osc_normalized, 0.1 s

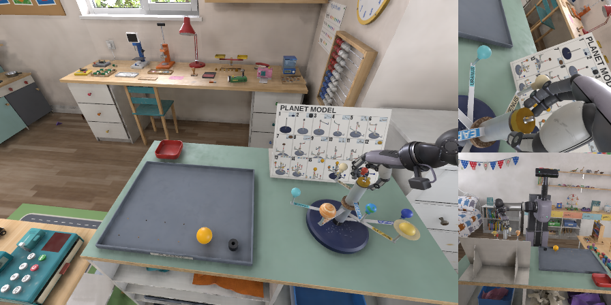R 436 -419 1030, -1 -1 -100, 92 38 -1, 32, tips 15 17 104, 21 62 106, 6 61 105, -9 34 49. Base. Head -8 41. Camera 133 -15 1436, 75 -10 -65, -14 -99 0

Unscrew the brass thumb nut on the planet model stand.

[0.000, 0.000, 0.000, 0.000, -0.001, -0.283, 0.17, -0.004, 0.007, 0.000, 0.000, 0.000, 0.000, 0.000, 0.000, 0.000, 0.000, -0.004, 0.016, 0.000, 0.000, 0.000, 0.000, 0.000]
